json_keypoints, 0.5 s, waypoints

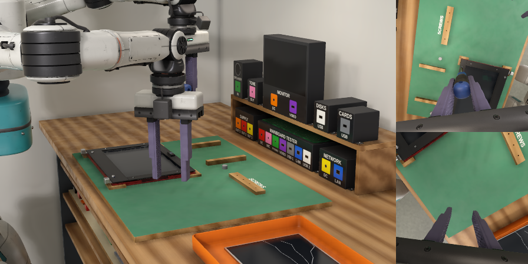R 394 -332 98, 0 0 -100, 82 -57 0, 50. L 495 -84 188, 0 0 -100, -89 -45 0, 31. Base. Camera 112 -1463 489, 28 93 -25, 96 -29 -2
{"right": {"points": [394.0, -331.5, 218.5, 365.8, -311.9, 98.4, 423.2, -351.6, 98.6]}, "left": {"points": [494.2, -84.1, 307.6, 471.8, -95.6, 187.5, 517.5, -72.8, 187.7]}, "base": [0.0, 0.0, 0.000]}

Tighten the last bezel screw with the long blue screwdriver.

{"right": {"points": [394.3, -331.8, 218.3, 365.9, -312.2, 98.2, 423.3, -351.8, 98.4]}, "left": {"points": [498.3, -83.4, 304.6, 490.4, -77.3, 184.5, 506.1, -90.2, 184.6]}, "base": [0.1, 0.0, 0.000]}
